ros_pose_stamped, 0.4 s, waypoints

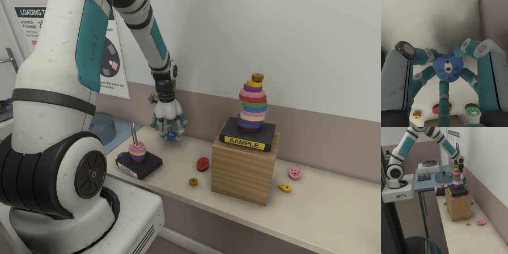R 551 122 42, 0 0 -100, 28 -96 0, 49, tips 0 -29 145, 34 -11 146, 21 28 146, -21 27 145, -21 -8 146. Camera -78 -296 523, 76 40 -51, 45 -89 -3
pose: {position: {x: 0.5507, y: 0.1222, z: 0.0423}, orientation: {x: -0.990, y: -0.142, z: -0.001, w: 0.001}}
gripper: {position: 0.0494}
thumb: {thumb_x: 0.0000, thumb_y: -0.0288, thumb_z: 0.1449}
index: {index_x: 0.0340, index_y: -0.0114, index_z: 0.1458}
middle: {middle_x: 0.0210, middle_y: 0.0281, middle_z: 0.1457}
ring: {ring_x: -0.0208, ring_y: 0.0273, ring_z: 0.1451}
little: {little_x: -0.0211, little_y: -0.0076, little_z: 0.1456}

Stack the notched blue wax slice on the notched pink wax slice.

pose: {position: {x: 0.4725, y: 0.1283, z: 0.1648}, orientation: {x: -0.987, y: -0.158, z: -0.002, w: 0.000}}
gripper: {position: 0.0348}
thumb: {thumb_x: 0.0000, thumb_y: -0.0205, thumb_z: 0.1410}
index: {index_x: 0.0166, index_y: -0.0052, index_z: 0.1393}
middle: {middle_x: 0.0100, middle_y: 0.0139, middle_z: 0.1392}
ring: {ring_x: -0.0114, ring_y: 0.0155, ring_z: 0.1390}
little: {little_x: -0.0053, little_y: -0.0016, little_z: 0.1366}
